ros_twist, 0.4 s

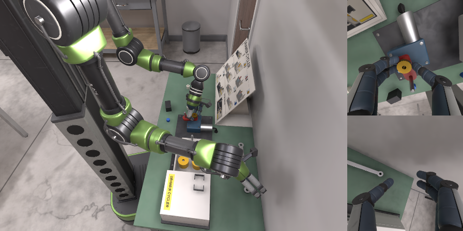R 482 -456 195, 54 -32 -78, 12 -89 45, 48, tips 0 -33 145, 12 32 147, -12 32 147. L 391 -20 78, 1 1 -100, -71 -70 -1, 27, tips 0 22 145, 12 -21 146, -12 -22 146. Base. Camera 224 -687 901, 6 64 -76, 98 -18 -8

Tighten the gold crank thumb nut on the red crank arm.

right_twist: {linear: {x: -0.001, y: 0.001, z: 0.001}, angular: {x: 0.00, y: 0.00, z: 0.00}}
right_gripper: {position: 0.049}
right_thumb: {thumb_x: 0.000, thumb_y: 0.000, thumb_z: 0.000}
right_index: {index_x: 0.000, index_y: 0.000, index_z: 0.000}
right_middle: {middle_x: 0.000, middle_y: 0.000, middle_z: 0.000}
left_twist: {linear: {x: 0.004, y: -0.001, z: -0.001}, angular: {x: -0.01, y: 0.00, z: 2.10}}
left_gripper: {position: 0.031}
left_thumb: {thumb_x: 0.000, thumb_y: 0.000, thumb_z: 0.000}
left_index: {index_x: 0.000, index_y: 0.000, index_z: 0.000}
left_middle: {middle_x: 0.000, middle_y: -0.004, middle_z: 0.000}
cmd_vel: {linear: {x: 0.000, y: 0.000}, angular: {z: 0.000}}
